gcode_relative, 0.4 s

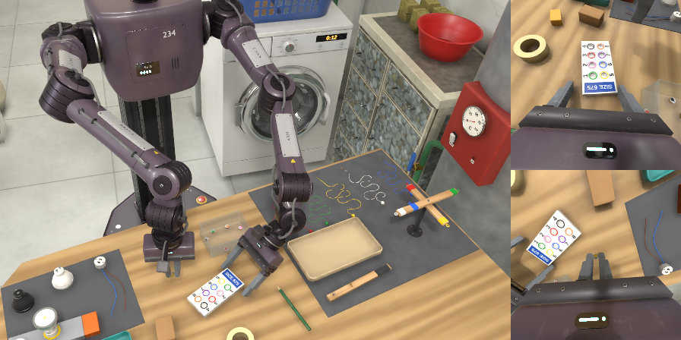R 630 -153 874, 0 0 -100, -35 -94 0, 10. L 677 -5 816, 12 -73 -67, -99 -16 0, 83. Camera 1280 -311 1850, -63 35 -70, 44 89 5

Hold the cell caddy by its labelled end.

T1 G91 G1 X0.0 Y0.0 Z0.0 A0.0 B0.0 C0.0 S7.7
T2 G91 G1 X0.6 Y0.2 Z0.4 A-0.1 B-0.4 C0.0 S55.8
